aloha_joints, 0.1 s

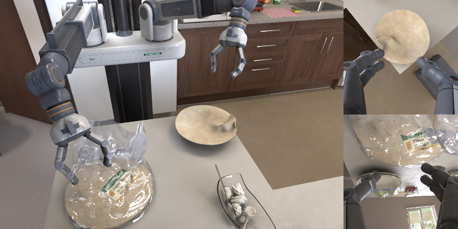R joints 4 91 220 22 -62 -123, 811 -141 1021, 50 29 -82, -42 91 7, 70, tips 0 -44 146, 12 42 147, -12 43 147. L joints 32 103 47 31 -93 21, 534 321 1114, 39 -35 -85, -67 -74 0, 56, tips 0 37 146, 12 -36 147, -12 -37 147. Torso joints 703. Camera 1248 -25 1496, -78 17 -60, 21 98 0
[0.550, 1.803, 0.047, 0.533, -1.620, 0.367, 0.45, 0.000, 0.037, 0.146, 0.012, -0.036, 0.147, -0.012, -0.037, 0.147, 0.066, 1.580, 0.220, 0.376, -1.080, -2.141, 0.55, 0.000, -0.044, 0.146, 0.012, 0.042, 0.147, -0.012, 0.043, 0.147, 0.703]

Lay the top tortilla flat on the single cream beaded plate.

[0.550, 1.802, 0.047, 0.533, -1.620, 0.368, 0.45, 0.000, 0.037, 0.146, 0.012, -0.036, 0.147, -0.012, -0.037, 0.147, 0.115, 1.626, 0.197, 0.355, -1.114, -2.096, 0.55, 0.000, -0.044, 0.146, 0.012, 0.042, 0.146, -0.012, 0.043, 0.147, 0.703]
